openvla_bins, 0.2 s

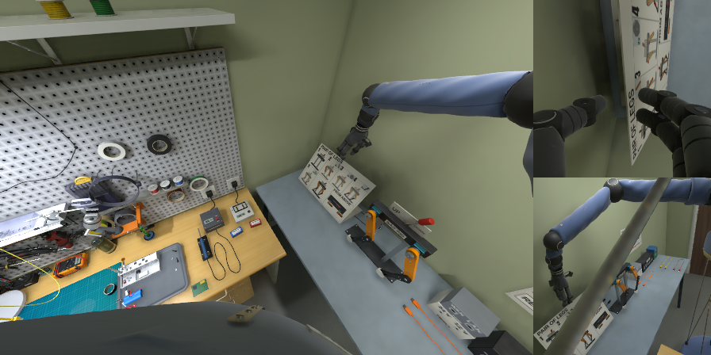R 457 -131 998, 3 57 82, -94 30 -18, 40, tips 0 -32 176, 15 30 178, -15 30 178. Base. Camera 960, 0 -68 -73

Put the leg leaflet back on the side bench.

130 128 130 109 110 126 67 128 128 128 128 128 128 128 128 128 128 128 128
